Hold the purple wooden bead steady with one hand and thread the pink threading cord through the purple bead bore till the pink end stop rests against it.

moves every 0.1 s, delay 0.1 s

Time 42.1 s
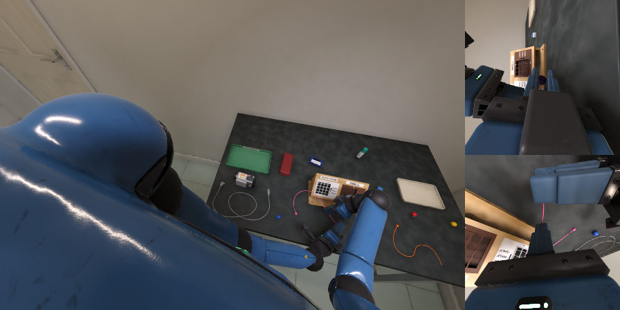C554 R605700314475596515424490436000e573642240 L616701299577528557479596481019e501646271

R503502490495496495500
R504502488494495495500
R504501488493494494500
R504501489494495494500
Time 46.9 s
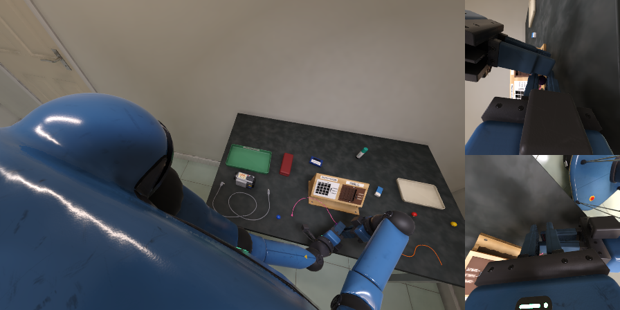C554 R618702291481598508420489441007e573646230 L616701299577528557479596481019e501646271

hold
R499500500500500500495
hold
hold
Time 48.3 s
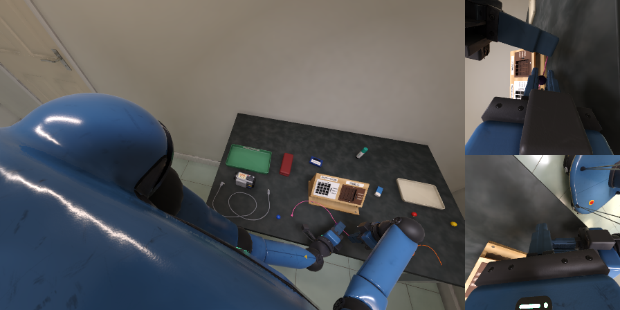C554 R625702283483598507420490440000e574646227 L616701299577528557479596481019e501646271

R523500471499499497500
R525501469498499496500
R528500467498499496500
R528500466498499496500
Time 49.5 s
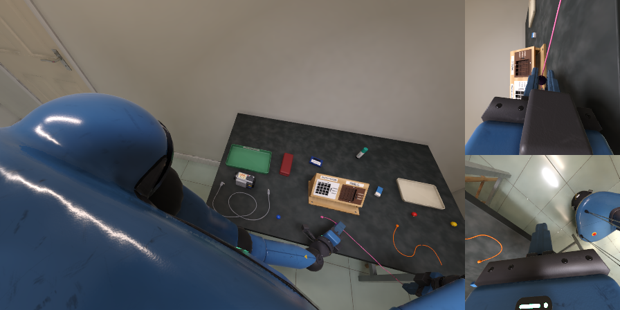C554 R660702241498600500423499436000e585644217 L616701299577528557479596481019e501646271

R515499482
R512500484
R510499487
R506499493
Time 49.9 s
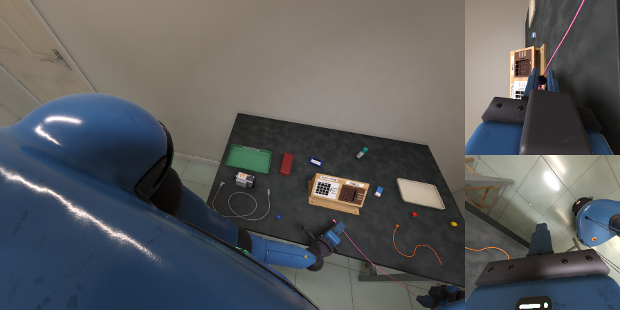C554 R666702234500600500423500436000e589642215 L616701299577528557479596481019e501646271

hold
hold
hold
hold
R499500503 L497499501499499501500
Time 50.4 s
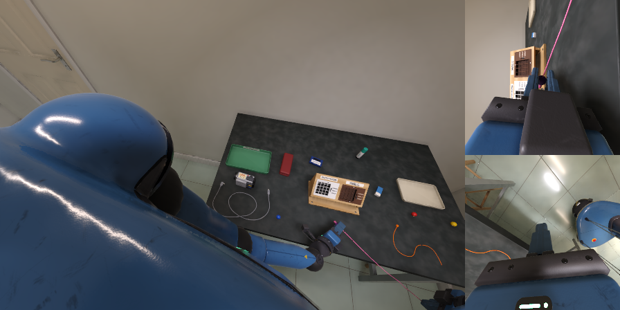C554 R667702233500600500423500436000e590642215 L616701299577528557479596481019e501646271

R498499507500498500500 L494499504498498503500
R497497512500496500500 L489498507496497506500
R496496518500495500500 L485498510494495508500
R495495525500494500500 L480497513491493510500
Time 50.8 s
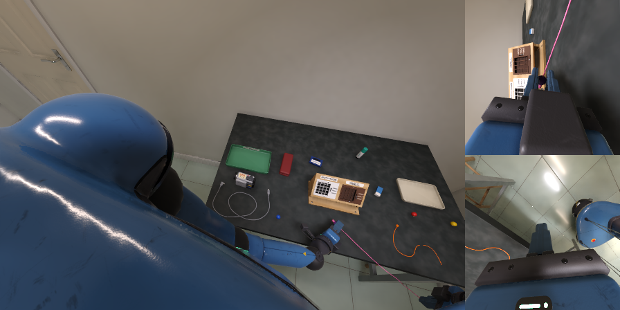C554 R666702237500600500426500433000e589642217 L612701301573535558474593476019e496648273

R493495530500493500500 L477496515489492513500
R492496534500492500500 L474497515487492514500
R491496537500491500500 L471498517485491515500
R489496540500490500500 L469499518484490515500
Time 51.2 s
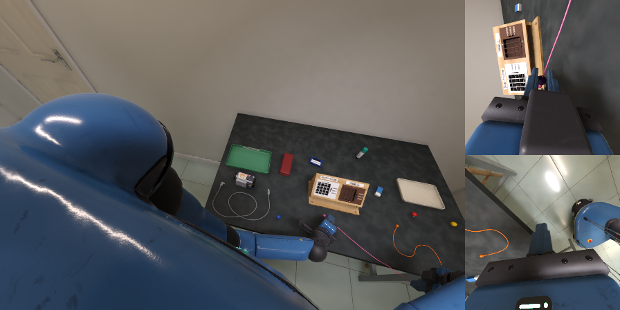C554 R663700250500600499434499425000e589641222 L602699308557558558461581456019e489650275

R487497543500490500500 L468499519483489516500
R486499545501490500500 L467501520481489516500
R486501546501489500500 L467501520480489515500
R485503546500489500500 L467503519481489513500
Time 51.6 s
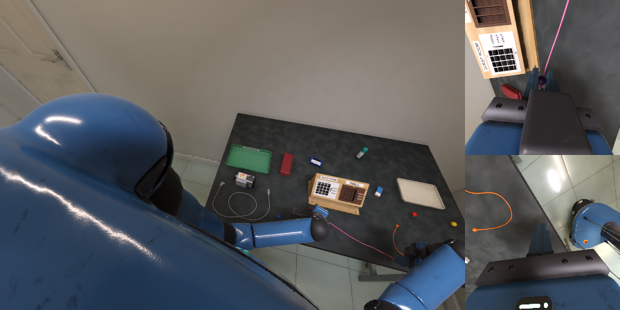C554 R658699270500600500446500416000e589639230 L588699316533583545454555431019e489650279

R484504545500490500500 L468505518481490512500
R484507542501491500500 L470508518481490511500
R484510539501492500500 L473510517483491510500
R485513535500492500500 L475513514485492509500
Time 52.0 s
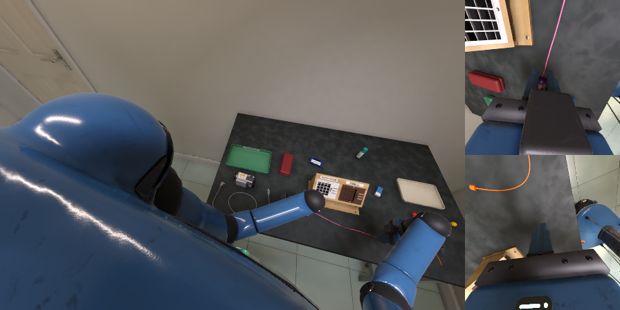C554 R651702289500600499460499409000e589635240 L574702323512597522459525412019e492648285

R487513531500493500500 L479514512486493507500
R490514525501495500500 L483514510489494505500
R492514518501496500500 L488513507492496504500
R495511510 L492512503495498502500
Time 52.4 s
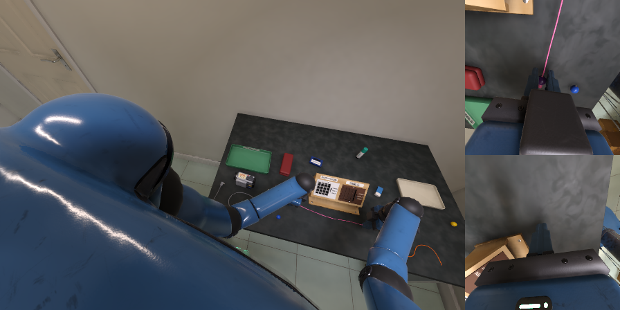C554 R645708301500600499468499405000e590631247 L566708328502600503466504406019e494647289

R498509505 L496509502498499501500
R499507501 L499506500
R500504500 L501504500
R500502500
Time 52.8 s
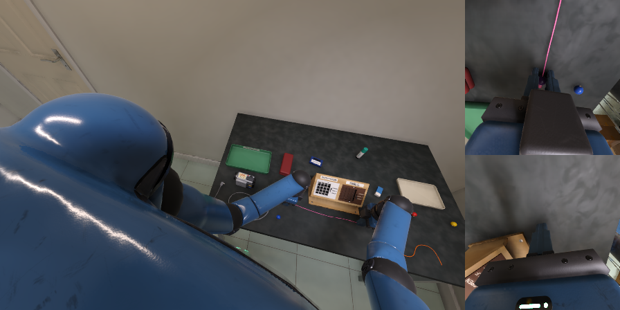C554 R644712303500600500470500405000e591629249 L564712329500600500467500406019e494647290

R500500500 L500500500
hold
hold
R503500498
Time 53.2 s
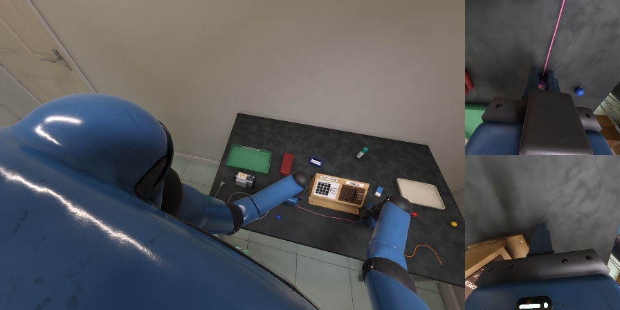C554 R644712303500600500470500405000e591629249 L564712329500600500467500406019e494647290

R505500498
R504499499
hold
R499500500
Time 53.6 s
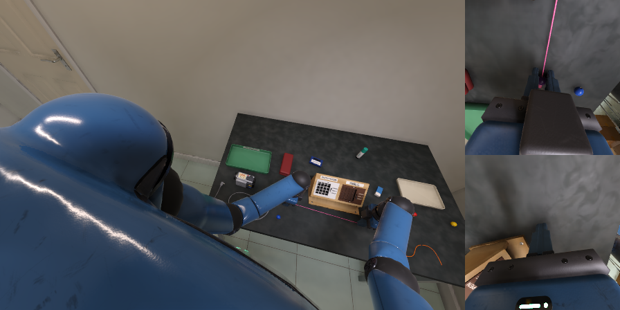C554 R646712303500600500470500405000e592628249 L564712329500600500467500406019e494647290

R498500500
R498500500
R498500500
hold
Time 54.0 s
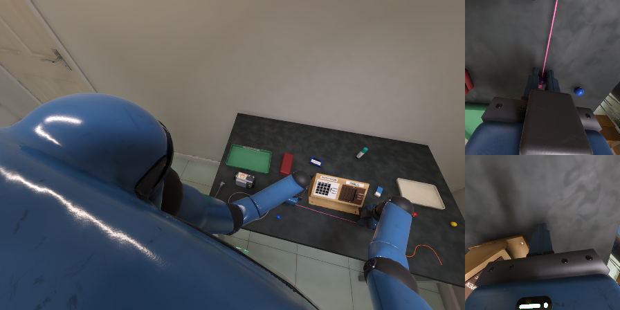C554 R645712303500600500469500405000e592629249 L564712329500600500467500406019e494647290

hold
hold
R500499500500499500514
hold
hold
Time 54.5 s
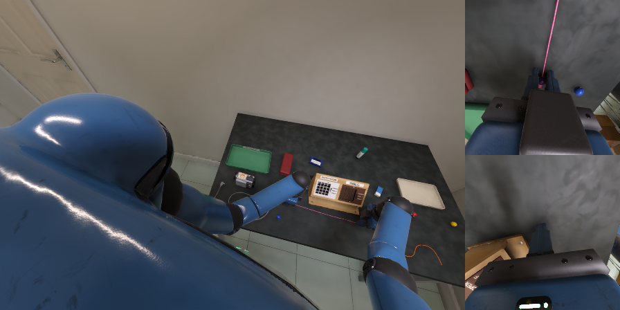C554 R645712303500600500470500405000e591629249 L564712329500600500467500406019e494647290

hold
hold
hold
R500496500
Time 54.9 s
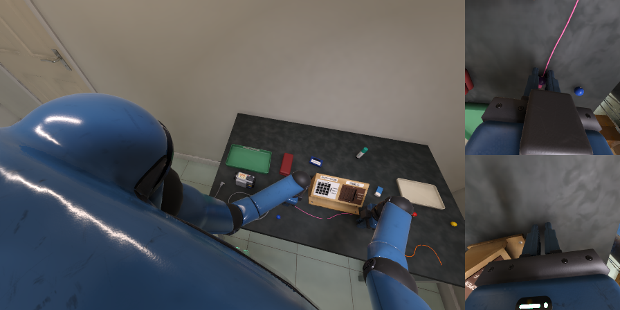C554 R645712303500600500470500405014e591629249 L564712329500600500467500406019e494647290

R500489500
R499482500
R498477499
R496473498
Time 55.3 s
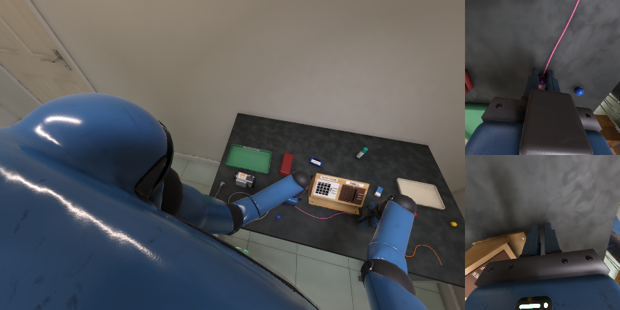C554 R645707303500600500470500405014e589631247 L564712329500600500467500406019e494647290

R495469498
R494472497
R495479498
R497488499
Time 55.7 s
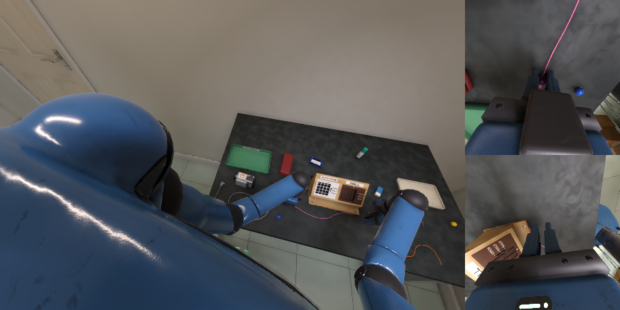C554 R643694302500600500470500405014e587634245 L564712329500600500467500406019e494647290

hold
hold
hold
hold
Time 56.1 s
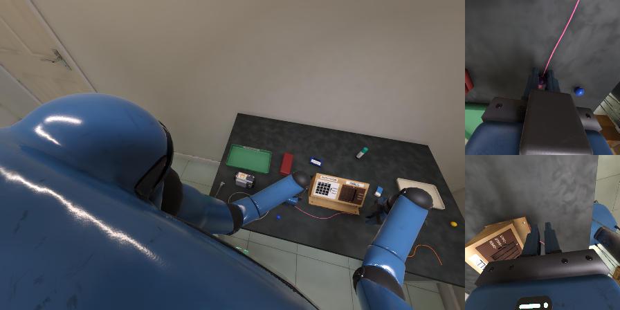C554 R642692302500600500470500405014e586634245 L564712329500600500467500406019e494647290

L500500500500500500515
hold
hold
hold
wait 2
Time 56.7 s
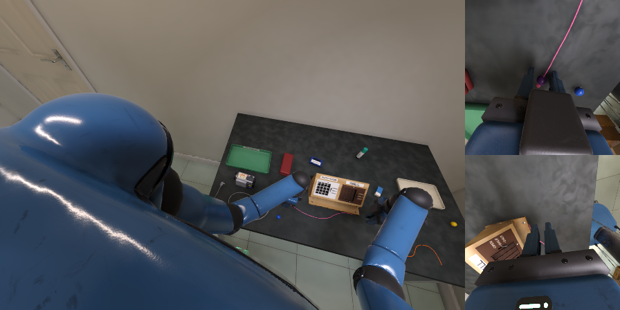C554 R642692302500600500470500405014e587634245 L564713329500600500467500406034e494647290

L500496500
L500489500
L499482499
L498477498
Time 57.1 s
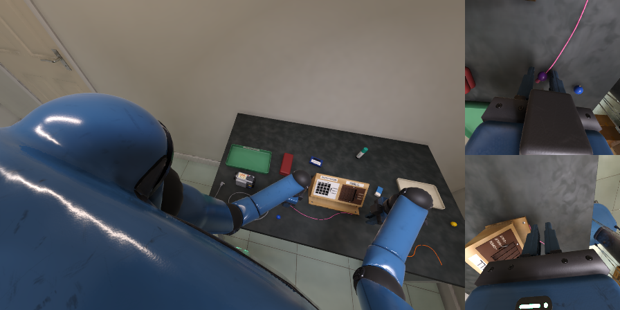C554 R642692302500600500470500405014e587634245 L564709329500600500467500406034e494647290

L497473496
L496469495
L496472495
L497479496
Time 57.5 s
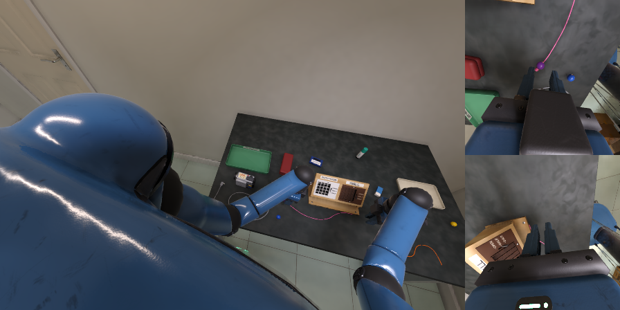C554 R642692302500600500470500405014e587634245 L563697327501600500467500406034e493647289

L498488497
hold
L500499500
hold
